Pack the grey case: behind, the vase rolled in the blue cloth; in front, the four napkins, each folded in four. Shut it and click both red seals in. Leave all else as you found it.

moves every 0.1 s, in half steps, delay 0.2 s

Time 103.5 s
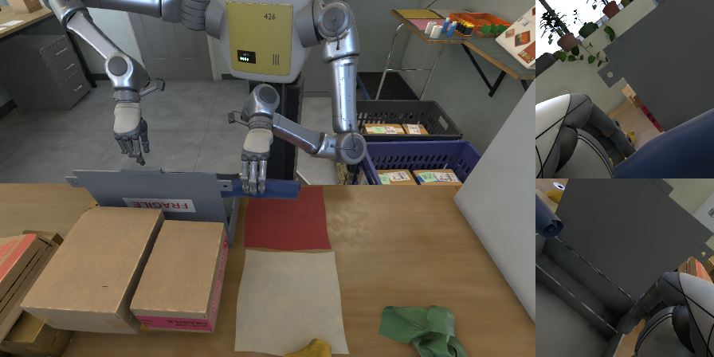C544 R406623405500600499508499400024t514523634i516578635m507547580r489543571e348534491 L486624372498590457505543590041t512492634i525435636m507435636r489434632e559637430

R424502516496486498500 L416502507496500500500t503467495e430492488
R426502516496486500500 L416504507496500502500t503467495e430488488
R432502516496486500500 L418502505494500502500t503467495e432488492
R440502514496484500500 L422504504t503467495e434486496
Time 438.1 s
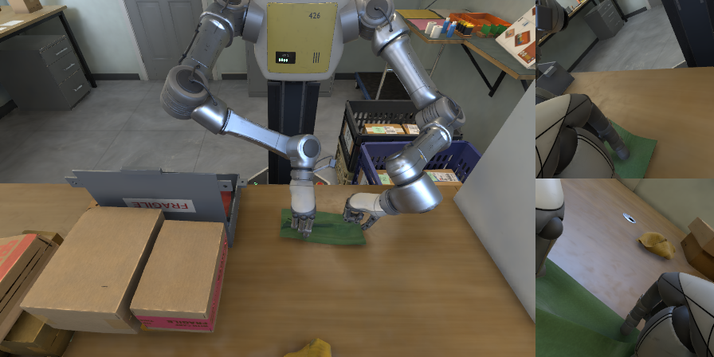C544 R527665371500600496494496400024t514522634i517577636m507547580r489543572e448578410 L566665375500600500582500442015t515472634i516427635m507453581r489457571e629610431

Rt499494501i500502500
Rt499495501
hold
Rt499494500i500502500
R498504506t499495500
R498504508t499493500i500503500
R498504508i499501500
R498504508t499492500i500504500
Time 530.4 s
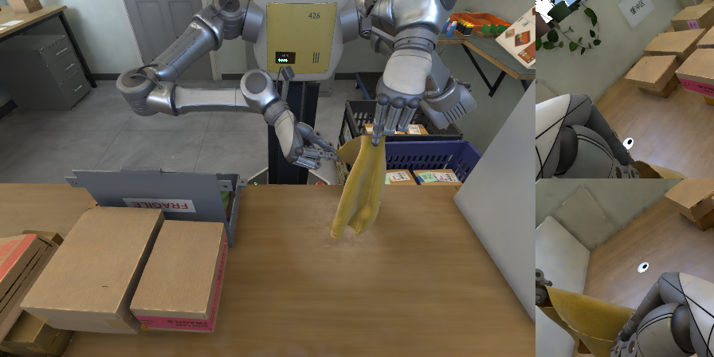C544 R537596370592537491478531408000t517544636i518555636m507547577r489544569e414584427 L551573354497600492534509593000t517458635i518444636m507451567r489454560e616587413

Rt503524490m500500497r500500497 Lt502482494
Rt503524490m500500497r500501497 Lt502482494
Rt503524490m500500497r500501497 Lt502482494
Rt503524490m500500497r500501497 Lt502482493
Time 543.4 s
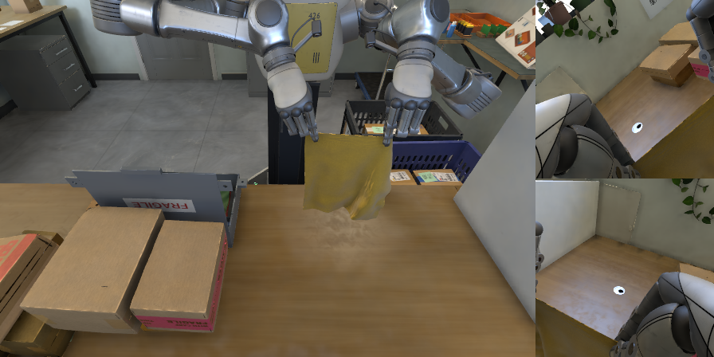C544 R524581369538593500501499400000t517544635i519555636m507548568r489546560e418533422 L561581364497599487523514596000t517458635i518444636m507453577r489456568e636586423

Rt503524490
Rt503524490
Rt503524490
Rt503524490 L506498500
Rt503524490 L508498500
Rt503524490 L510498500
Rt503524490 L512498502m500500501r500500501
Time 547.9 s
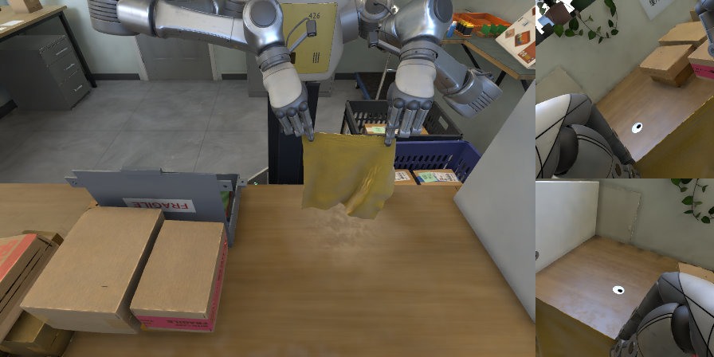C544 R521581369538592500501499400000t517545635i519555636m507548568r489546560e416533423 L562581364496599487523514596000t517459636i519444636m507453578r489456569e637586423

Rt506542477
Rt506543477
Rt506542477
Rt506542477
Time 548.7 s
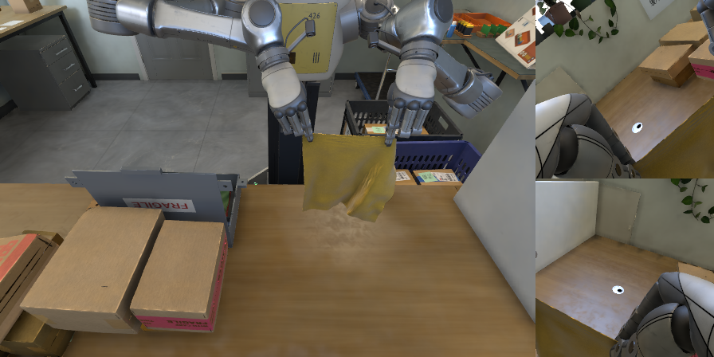C544 R521581369538592500501499400000t518545635i518557636m507548568r489546560e416533424 L563581364496599487523514596000t517459636i519444636m507453578r489456569e637586423

Rt506542477
Rt506542477
Rt506542477
Rt506542477
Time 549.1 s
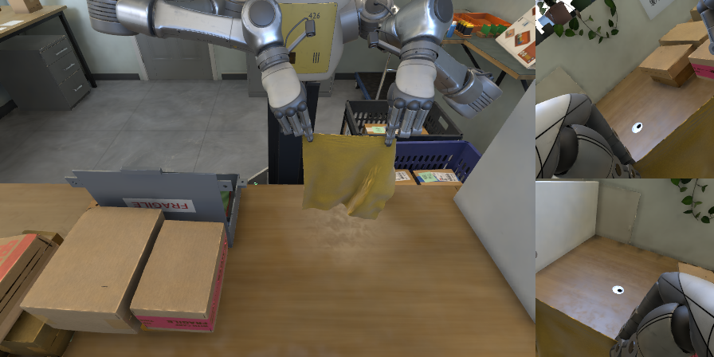C544 R521581369539592500501499400000t518545635i518557636m507548568r489546560e416533424 L563581364496599487523514596000t517459636i519444636m507453578r489456569e637586423

R490498500t505538481i507463479
R496498500t504534484i506467483
R502498500t504531486i505469485
R506498500t504529487i505471486
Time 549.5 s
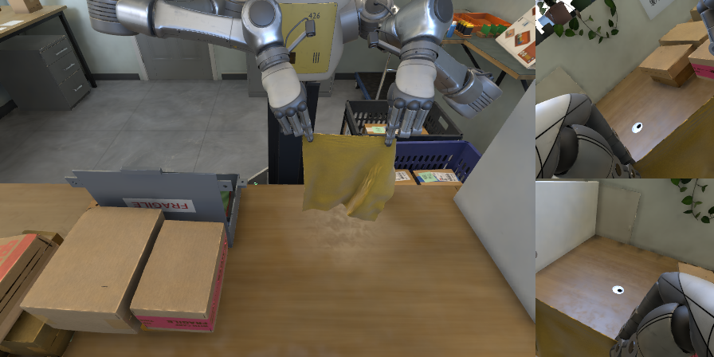C544 R521581369538592500501499400000t517545635i518557636m507548568r489546560e416534423 L563581364496599487523514596000t517459636i519444636m507453578r489456569e637586424

R508496500t503528488i504473487e514492494
R510496500t503527489i504474488
R512498500t503527489i504475488
R514498502t503526490i504475489
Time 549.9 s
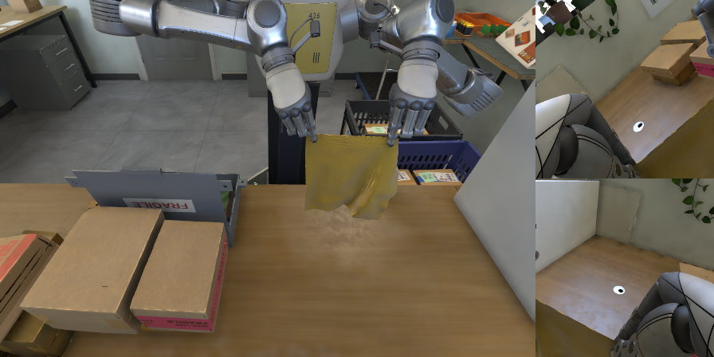C544 R524581369538593500501499400000t517544635i519557636m507548568r489546560e419532422 L564581364496599487523514596000t517459636i518445636m507453578r489456569e637586424

R512498502t503525490
R506498502t503525490i504475489
Rt503526489
Rt503526490i504476490
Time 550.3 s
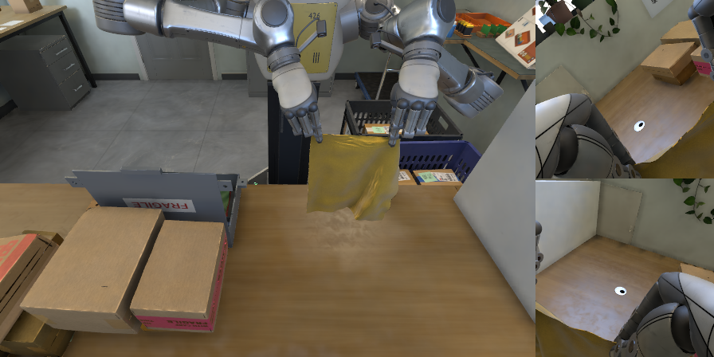C544 R526581368538593500501499400000t517543636i518557636m507548568r489546560e421533421 L564581364497599487523514596000t517459636i518445636m507453578r489456569e638586424

Rt503526490
Rt503526490
R500498502t503527490
Rt503527490
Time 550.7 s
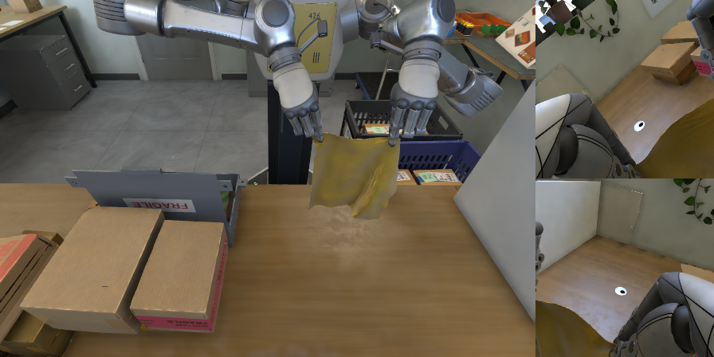C544 R526581368538593500501499400000t517543636i519556636m507548568r489546560e421533421 L564581364497599487523514596000t517459636i518445636m507453578r489456569e638586424

Rt503527490
Rt503527490
Rt503527490
Rt503527490
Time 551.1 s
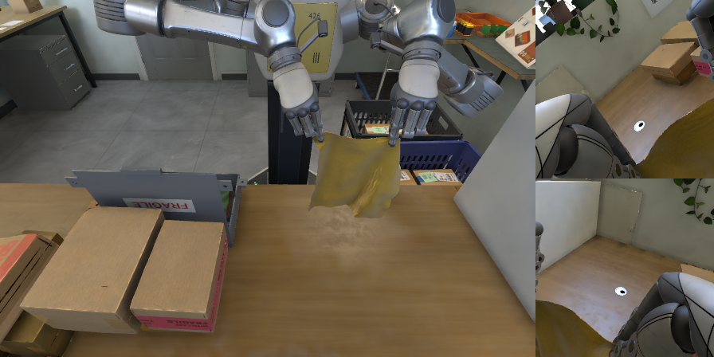C544 R526581368538593500501499400000t517543636i519556636m507548568r489546560e421533421 L564581364497599487523514596000t517459636i518445636m507453578r489456569e638586424

Rt503527490
Rt503527490
Rt503527490
Rt503527490
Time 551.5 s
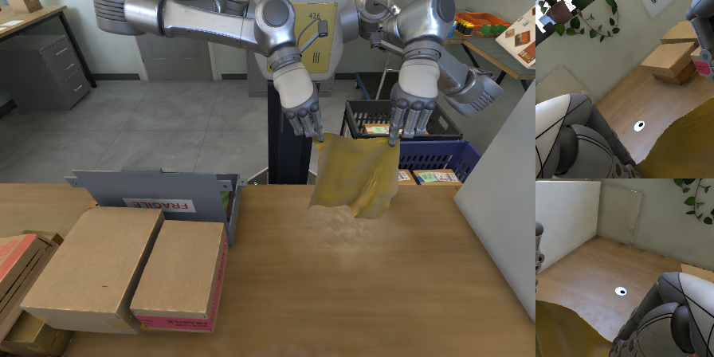C544 R526581368538593500501499400000t517543636i519556636m507548568r489546560e421533421 L564581364497599487523514596000t517459636i518445636m507453578r489456569e638586424

Rt503527490
Rt503527490
Rt503527490
Rt503526490
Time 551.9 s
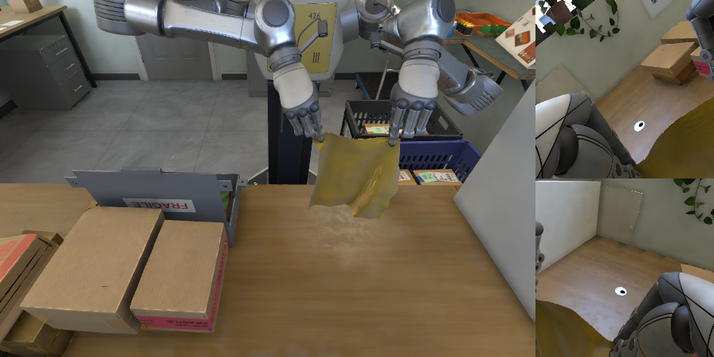C544 R526581368538593500501499400000t517543636i519556636m507548568r489546560e421533421 L564581364497599487523514596000t517459636i518445636m507453578r489456569e638586424

Rt503526490
Rt503526490
Rt503527490
Rt503527490
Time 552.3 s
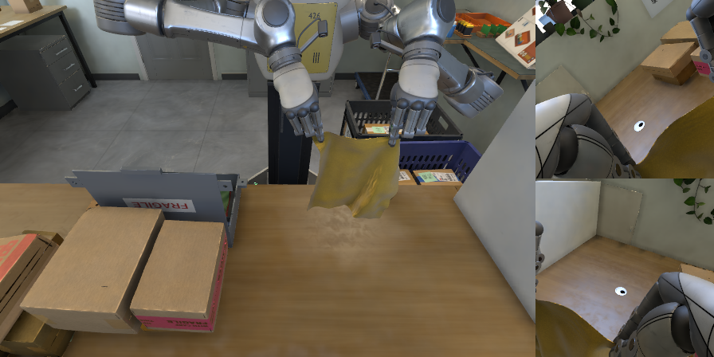C544 R526581368538593500501499400000t517543636i519556636m507548568r489546560e421533421 L564581364497599487523514596000t517459636i518445636m507453578r489456569e638586424

Rt503526490
Rt503527490
Rt503527490
Rt503527490
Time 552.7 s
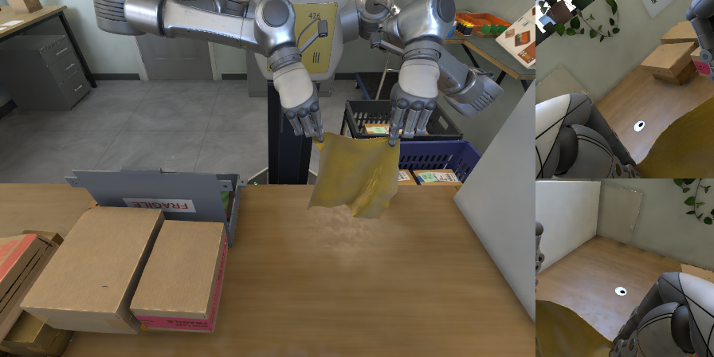C544 R526581368538593500501499400000t517543636i519556636m507548568r489546560e421533421 L564581364497599487523514596000t517459636i518445636m507453578r489456569e638586424

Rt503527490
Rt503527490
Rt503527490
Rt503527490
Rt503527490
Rt503527490
Rt503527490
Rt503527490 Lt502491497i501506498
Rt503527490 Lt502486496i502510497m500500499r500500499
Rt503527490 Lt502481494i502515494m500500497r500500497
Rt503527490 Lt503478493i503517493
Rt503527490 Lt502479493m500500497r500500497
Rt503527490 Lt502479493m500500497r500500497
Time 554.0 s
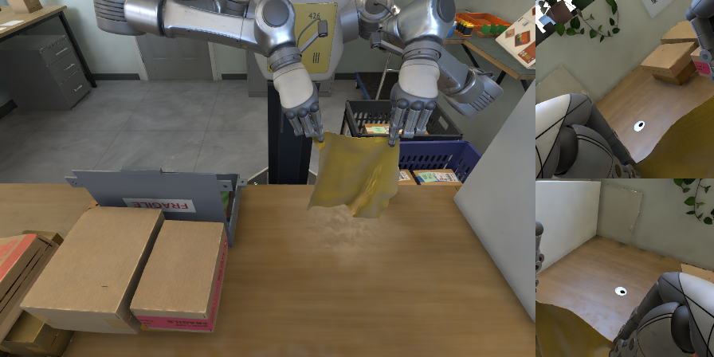C544 R526581368538593500501499400000t517543636i519556636m507548568r489546560e421533421 L564581364497599487523514596000t517459636i518444636m507453576r489456567e638586424

Rt503527490 Lt502479493m500500497r500499497
Rt503527490 Lt502479493m500500497r500499497
Rt503527490 Lt502479493m500500497r500499497
R498498502500500502500t503527490 L498500502500500502500t502480493m500500497
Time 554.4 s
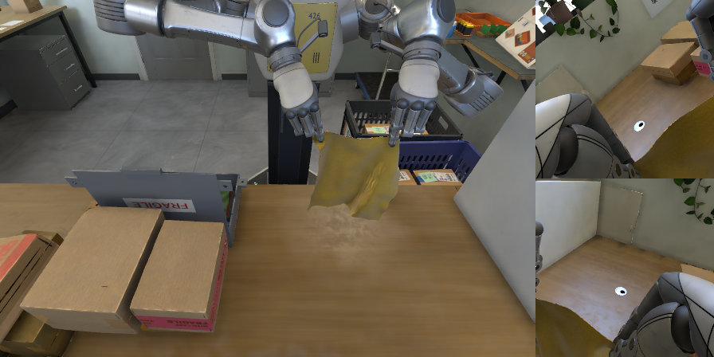C544 R526581368538593500501499400000t517543636i519556636m507548568r489546560e421533421 L564581364497599487523514596000t517458636i518444636m507453572r489455563e638586424

Rt503527490 L496504502502500506500t502480493m500499497r500499498
R500496502500498504500t503527490 L494508504504500512500t502480493
R500494504500498508500t503527490 L492514504506498516500t502480493
R500492504500498510500t503527490 L490520504506498520500t502480493r500499500
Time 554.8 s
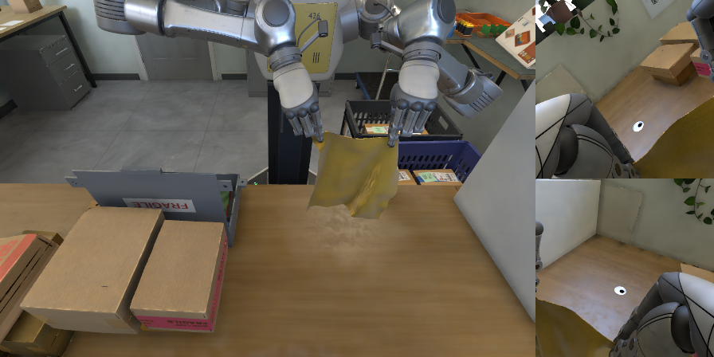C544 R526581368537593500501500400000t517543636i519556636m507548568r489546560e421532420 L563581364494599488522513597000t517458636i518444636m507452568r489454560e638588425

R498492504500498510500t503527490 L488524504506498524500t502480493
R498492504498498512500t503527490 L486526504508500526500t502480493
R498492504498498512500t503527490 L484526504508500526500t502480493
R498494504500498512500t503527490 L484524504508498526500t502480493
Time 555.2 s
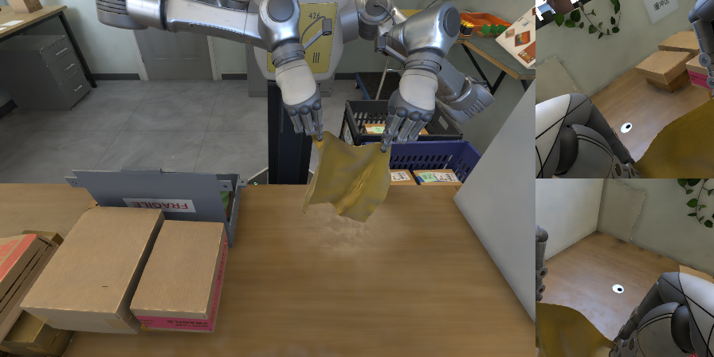C544 R526580368530595500503500400000t517543636i519556636m507548568r489546560e424528420 L561586364478597493519511597000t517458636i518444636m507452568r489453560e637596428

R498492504500498512500t503527490 L482524504508498528500t502480493
R496494504500498512500t503527490 L482524504508500528500t502480493
R496494504498498512500t503527490 L482524504508500526500t502480493
R498492504498498514500t503527490 L480522504508500526500t502480493
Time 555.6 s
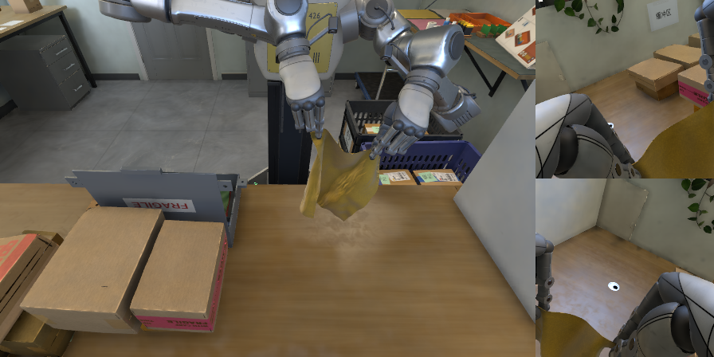C544 R525579369521598501504500400000t517543636i519556636m507548568r489546560e427525420 L556592365459591499517508598000t517458636i518444636m507452568r489453560e636606433

R498492504500500514500t503527490 L480522504508500526500t502480493
R498492504500498512500t503527490 L480524504508502526500t502480493
R496492504498498512500t503527490 L478522504508502528500t502480493
R496492504498498514500t503527490 L476522504508502528500t502480493
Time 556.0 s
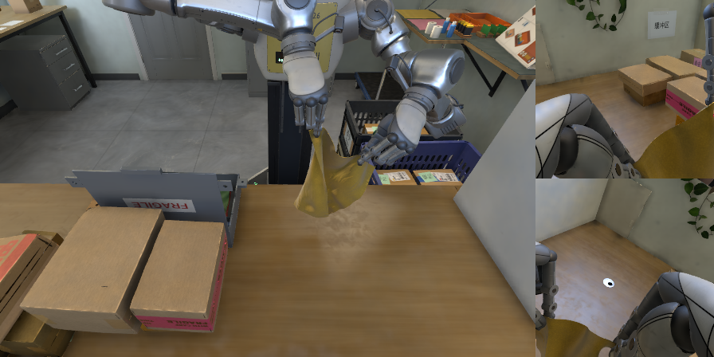C544 R524578369511599500505500400000t517543636i519556636m507548568r489546560e430521419 L552596366442581505516505599000t517458636i518444636m507452568r489453560e633615438

R496492506498498514500t503527490 L476522504508502526500t502480493
R496494506500498512500t503527490 L476520504508502524500t502480493
R496494504500498512500t503527490e516484500 L476516504508502522500t502480493
R496494502498498510500t503527490 L482514504506502518500t502480493
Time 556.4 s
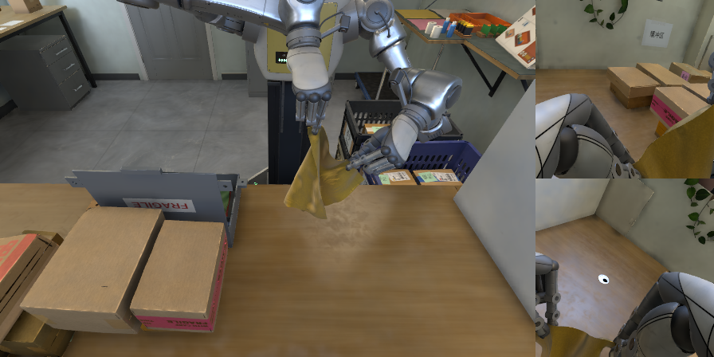C544 R523577370502600500507499400000t517543636i519556636m507548568r489546560e434518419 L546601366427568511517502599000t517458636i518444636m507452568r489453560e629623443

R498496504498500506500t503527490 L488508504504502514500t502480493
R498498504500500504500t503527490 L492504504502500508500t502480493
Rt503527490 L494500502t502480493
Rt503527490 Lt502480493
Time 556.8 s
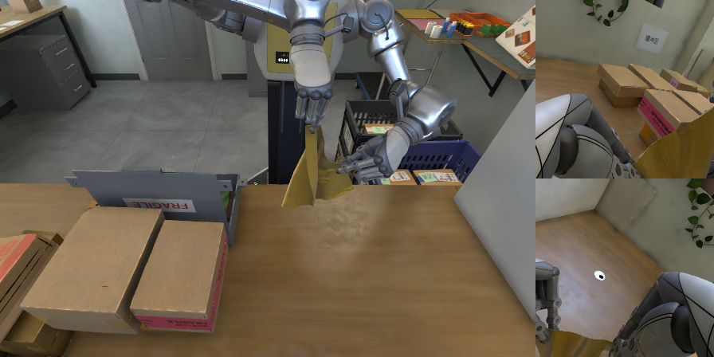C544 R523576370496600499508500400000t517543636i519556636m507548568r489546560e436516419 L543604367420558515518499598000t517458636i518444636m507452568r489453560e626627446

Rt503527490 L498498502t502480493
Rt503526490 Lt502480493
Rt503527490 Lt502480493
Rt503527490 Lt502480493
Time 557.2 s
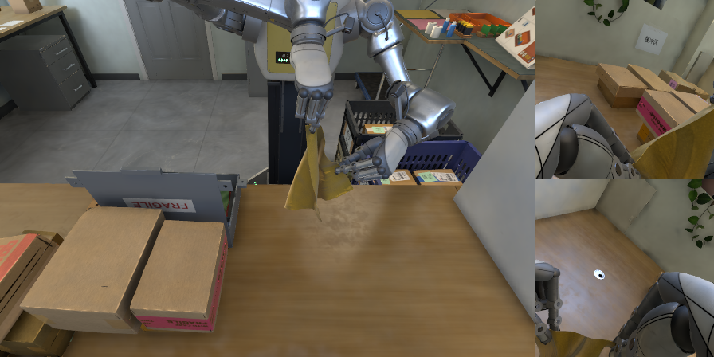C544 R523576370495600499508500400000t517543636i519556636m507548568r489546560e436516419 L542604367419557515518499598000t517458636i518444636m507452568r489453560e626627446

R496498504t503526490 Lt502480493
Rt503526490 Lt502480493
R498498502t503526490 Lt502480493
Rt503527490 Lt502480493
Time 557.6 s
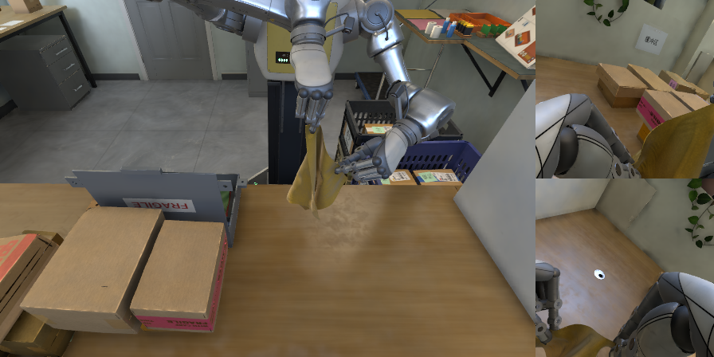C544 R522576370495600499508500400000t517543636i519556636m507548568r489546560e436516419 L542604367420557515518499598000t517458636i518444636m507452568r489453560e626627446

Rt503527490 Lt502480493
Rt503527490 Lt502480493
Rt503526490 Lt502480493
Rt503527490 Lt502480493
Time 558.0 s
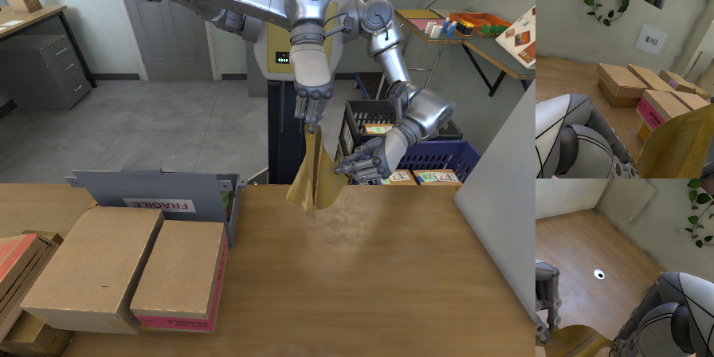C544 R522576370495600499508500400000t517543636i519556636m507548568r489546560e436516419 L542604367420557515518499598000t517458636i518444636m507452568r489453560e626627446

Rt503527490 Lt502480493
Rt503526490 Lt502480493
Rt503526490 Lt502480493
Rt503527490 Lt502480493
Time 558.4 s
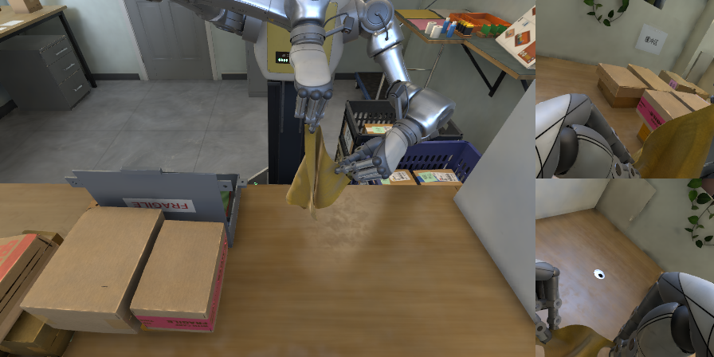C544 R522576370495600499508500400000t517543636i519556636m507548568r489546560e436516419 L542604367420557515518499598000t517458636i518444636m507452568r489453560e626627446

Rt503526490 Lt502480493
Rt503527490 Lt502480493
Rt503527490 Lt502480493
Rt503527490 Lt502480493
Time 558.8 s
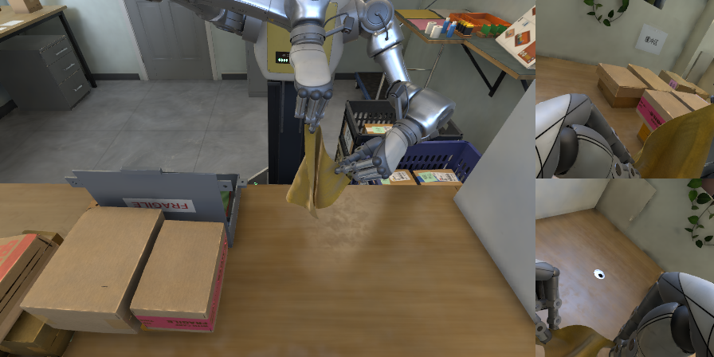C544 R522576370495600499508500400000t517543636i519556636m507548568r489546560e436516419 L542604367420557515518499598000t517458636i518444636m507452568r489453560e626627446

Rt503527490 Lt502480493
Rt503527490 Lt502480493
Rt503526490 Lt502480493
Rt503527490 Lt502480493
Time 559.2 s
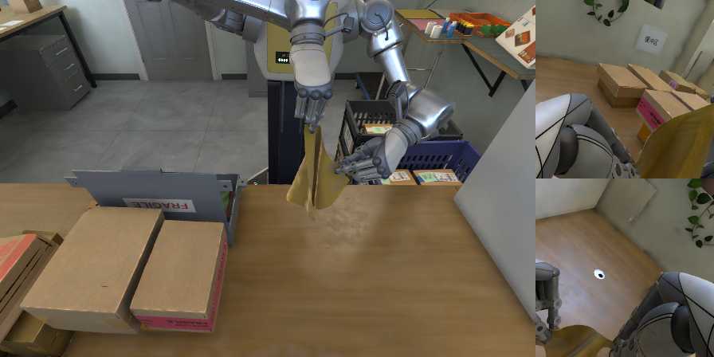C544 R522576370495600499508500400000t517543636i519556636m507548568r489546560e436516419 L542604367420557515518499598000t517458636i518444636m507452568r489453560e626627446

Rt503527490 Lt502480493
Rt503527490 Lt502480493
Rt503527490 Lt502480493
Rt503527490 Lt502480493
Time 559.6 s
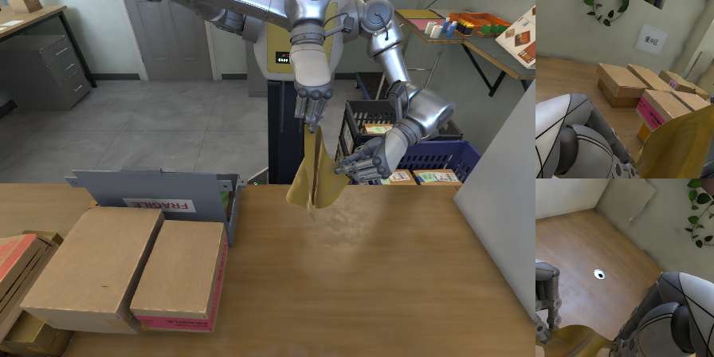C544 R522576370495600499508500400000t517543636i519556636m507548568r489546560e436516419 L542604367420557515518499598000t517458636i518444636m507452568r489453560e626627446

Rt503527490 Lt502480493
Rt503527490 Lt502480493
Rt503527490 Lt502480493
Rt503527490 Lt502480493
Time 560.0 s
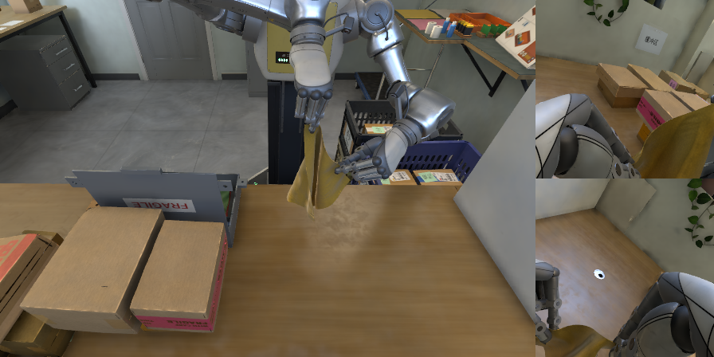C544 R522576370495600499508500400000t517543636i519556636m507548568r489546560e436516419 L542604367420557515518499598000t517458636i518444636m507452568r489453560e626627446

Rt503527490 Lt502480493
Rt503527490 Lt502480493
Rt503527490 Lt502480493
Rt503527490 Lt502480493
Rt503527490 Lt502480493
Rt503527490 Lt502480493
Rt503527490 Lt502480493
Rt503527490 Lt502480493
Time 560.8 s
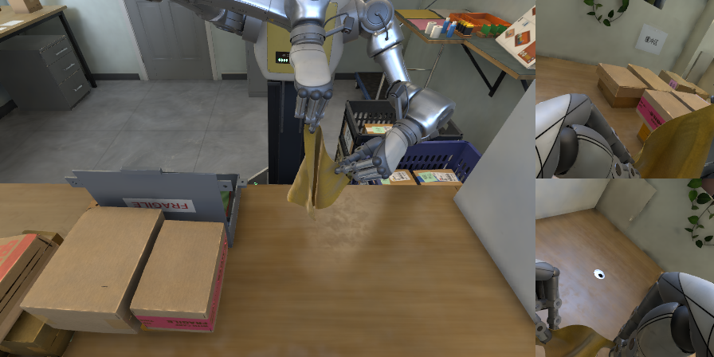C544 R522576370495600499508500400000t517543636i519556636m507548568r489546560e436516419 L542604367420557515518499598000t517458636i518444636m507452568r489453560e626627446

Rt503527490 Lt502480493
Rt503527490 Lt502480493
Rt503527490 Lt502480493
Rt503527490 Lt502480493
Rt503527490 Lt502480493
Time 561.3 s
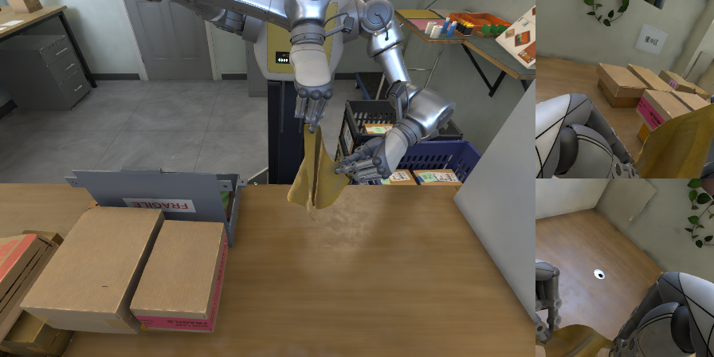C544 R522576370495600499508500400000t517543636i519556636m507548568r489546560e436516419 L542604367420557515518499598000t517458636i518444636m507452568r489453560e626627446

Rt503527490 Lt502481493
Rt503527490 Lt501488495i501510496m500501504r500502503
Rt503527490 Lt500500498i500498499m500501506r500503507
Rt503527490 Lt499505499i499491500m500502509r500501506
Rt503527490 Lt499506499i499490500m500502506r500502507
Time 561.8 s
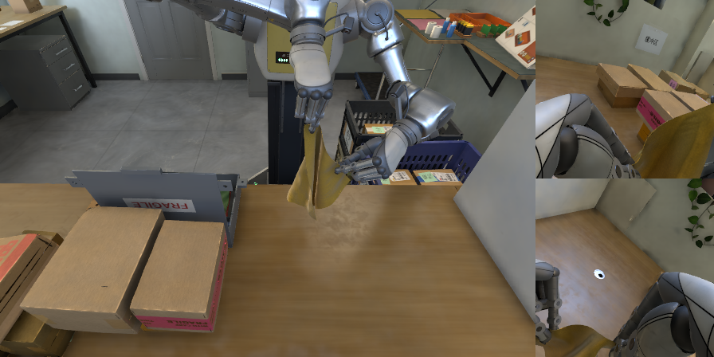C544 R522576370495600499508500400000t517543636i519556636m507548568r489546560e436516419 L542604367420557515518499598000t517459635i518444636m507453571r489455564e626627446

Rt503527490 Lm500501504r500501505
Rt503527490 Lt500502500i500497500m500500503
Rt503527490 Lm500499502
Rt503527490 Lt499502500i499498500
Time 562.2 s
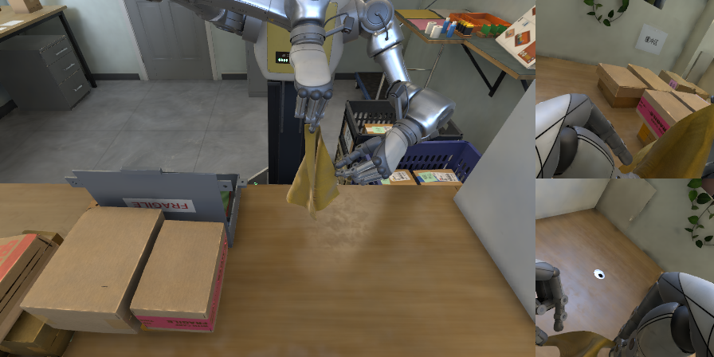C544 R522576370495600499508500400000t517543636i519556636m507548568r489546560e436516419 L542604367420557515518499598004t516464634i517434635m507454579r489457571e626627446

Rt503527490 Lt499503500i499497500m500499501
Rt503527490
Rt503527490
Rt503527490
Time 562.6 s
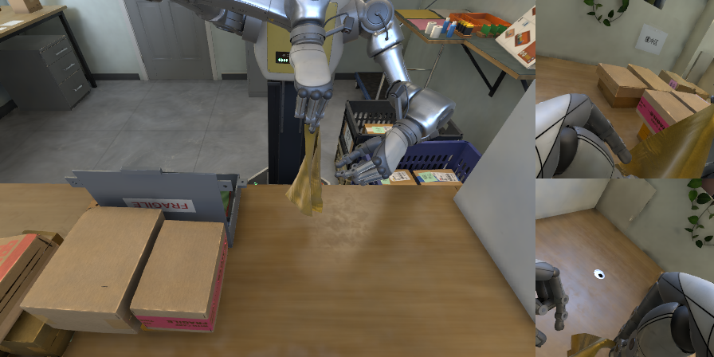C544 R522576370495600499508500400000t517543636i519556636m507548568r489546560e436516419 L542604367420557515518499598008t516467634i517432635m507453580r489457571e626627446

Rt503527490
Rt503527490
Rt503527490
Rt503527490
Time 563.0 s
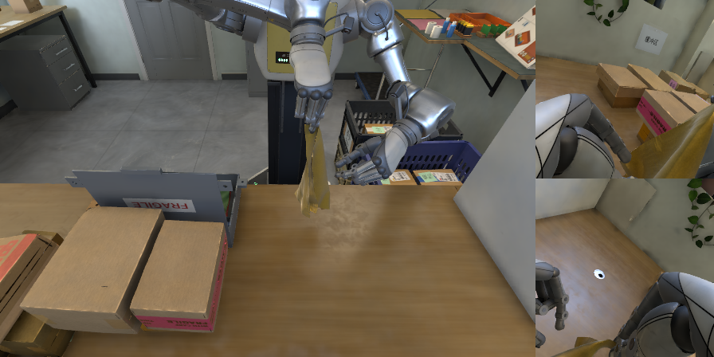C544 R522576370495600499508500400000t517543636i519556636m507548568r489546560e436516419 L542604367420557515518499598009t516467634i516432635m507453580r489457571e626627446

Rt503527490
Rt503527490
Rt503527490 L498498502
Rt503527490
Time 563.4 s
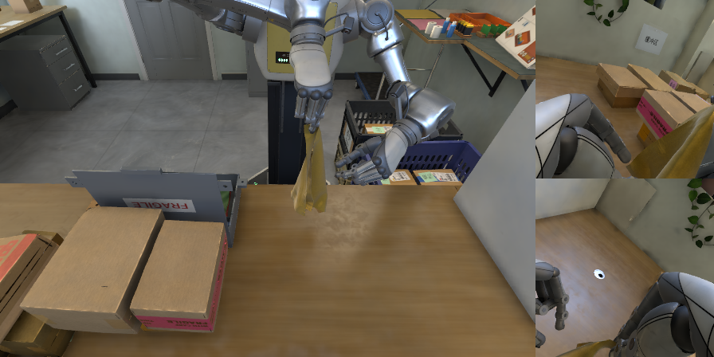C544 R522576370495600499508500400000t517543636i519556636m507548568r489546560e436516419 L542604367420557515518499598009t516467634i516432635m507453580r489457571e626627446

Rt503527490
Rt503527490 L498498502
Rt503527490
Rt503527490
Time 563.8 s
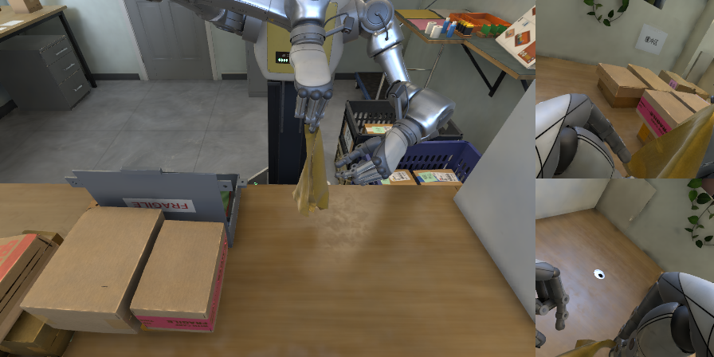C544 R522576370495600499508500400000t517543636i519556636m507548568r489546560e436516419 L542604367420557515518499598009t516467634i516432635m507453580r489457571e625627446

Rt503527490
Rt503527490 Lt500501500i500499500
Rt503527490 L504496502
Rt503527490 L510494502
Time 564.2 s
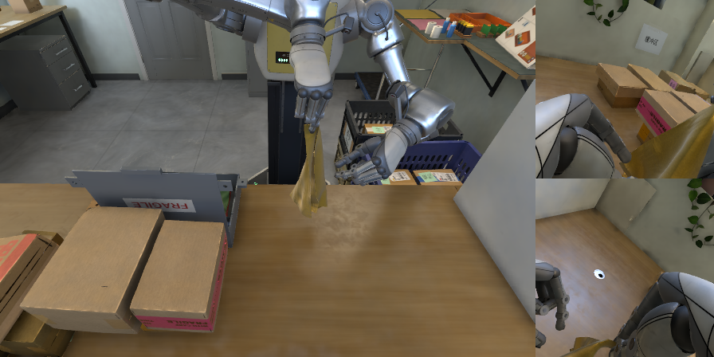C544 R522576370495600499508500400000t517543636i519556636m507548568r489546560e436516419 L542604367420557515518499598009t516467634i517432635m507453580r489457571e625627446

Rt503527490 L516492502t500502500i500497500
Rt503527490 L522490500t500501500i500498500
Rt503527490 L528492500t499504500i499496500
Rt503527490 L530496500500500502500
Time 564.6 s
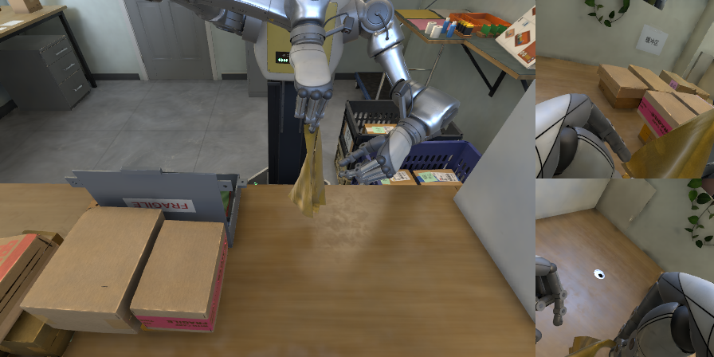C544 R522576370495600499508500400000t517543636i519556636m507548568r489546560e436516419 L545602366420557515518499598012t515469634i517430635m507453580r489457571e628626447

Rt503527490 L532500500500500506500
Rt503527490 L532504502502500508500i500499500
Rt503527490 L532508504502500510500t500501500i500499500
Rt503527490 L532512504502500510500
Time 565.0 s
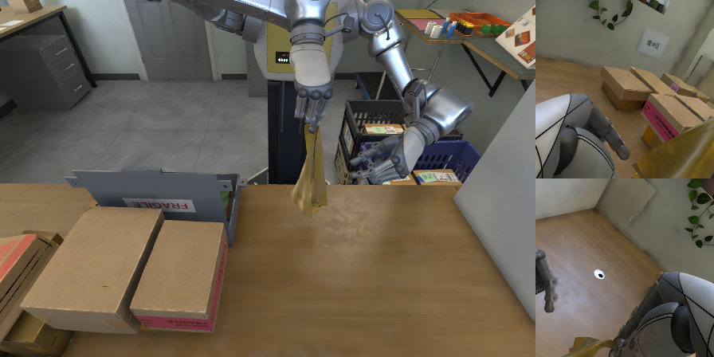C544 R522576370495600499508500400000t517543636i519556636m507548568r489546560e436516419 L552603366417554515518499598016t515472634i516427635m507453580r489457571e632626450

Rt503527490 L530514506502500508500i500499500
Rt503527490 L524514506500500506500i500499500
Rt503527490 L518514506500500506500
Rt503527490 L512510504
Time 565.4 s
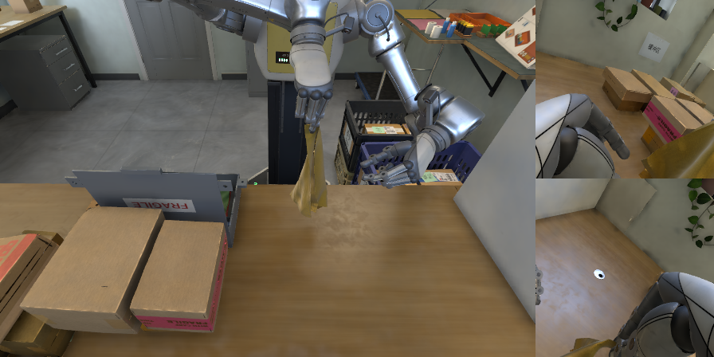C544 R523576370495600499508500400000t517543636i519556636m507548568r489546560e436516419 L559606367414549516518499598017t515473634i516426635m507453580r489457571e634628455

Rt503527490 L504504504500500502500
Rt503527490 L500500502
Rt503527490 L498498502
Rt503527490
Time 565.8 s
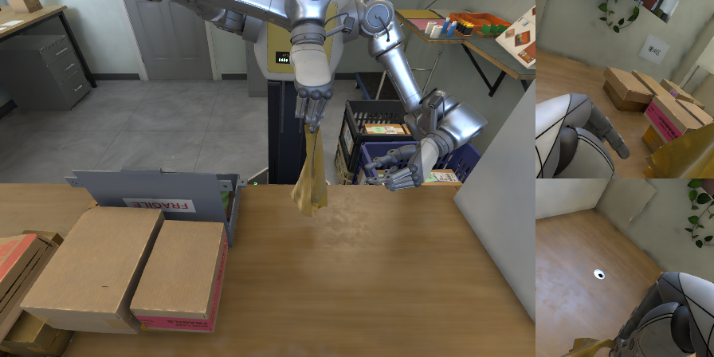C544 R522576370495600499508500400000t517543636i519556636m507548568r489546560e436516419 L561607367413547516518500598017t515473634i516426635m507453580r489457571e635629457

Rt503527490
Rt503527490
Rt503527490
Rt503527490
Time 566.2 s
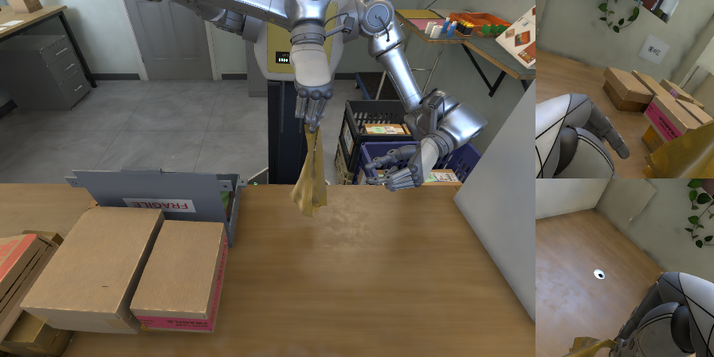C544 R522576370495600499508500400000t517543636i519556636m507548568r489546560e436516419 L561607367413547516518500598017t515473634i516426635m507453580r489457571e635629457

Rt503527490
Rt503527490
Rt503527490
Rt503527490
Rt503527490
Rt503527490
Rt503527490
Rt503527490
Rt503527490
Rt503527490
Rt503527490
Rt503527490
Rt503527490
Rt503527490
Rt503527490
Rt503527490
Rt503527490
Rt503527490
Rt503527490
Rt503527490
Rt503527490
Rt503527490
Rt503527490
Rt503527490
Rt503527490
Rt503527490
Rt503527490
Rt503527490
Rt503527490
Rt503527490
Rt503527490
Rt503527490
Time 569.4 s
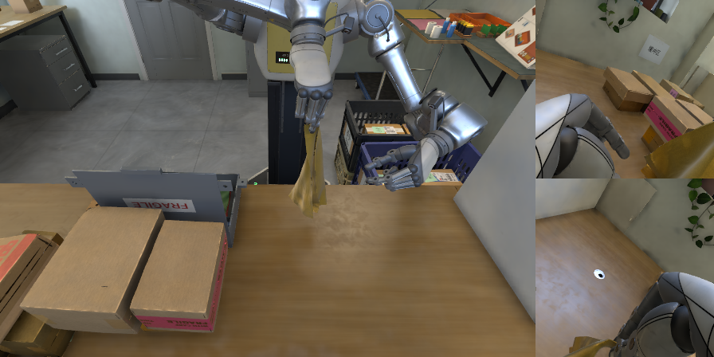C544 R522576370495600499508500400000t517543636i519556636m507548568r489546560e436516419 L561607367413547516518500598017t515473634i516426635m507453580r489457571e635629457

Rt503527490
Rt503526490
Rt503526490
Rt503526490
